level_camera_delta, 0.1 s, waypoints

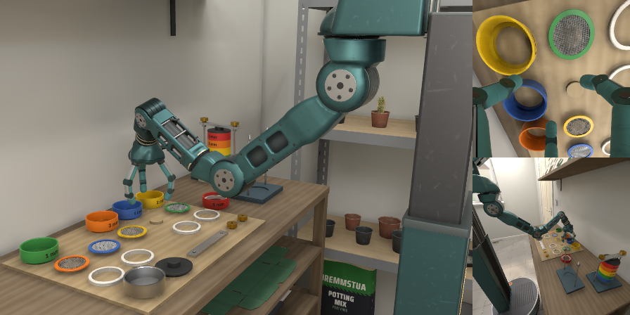R -235 435 1281, 0 100 0, 39 0 -92, 91, tips 0 -54 152, 46 27 153, -47 27 153. Base. Camera 509, 0 25 97, 100 -2 0

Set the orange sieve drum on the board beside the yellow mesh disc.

R454502462500497500501t500500500i500500500m500500500 B500500500
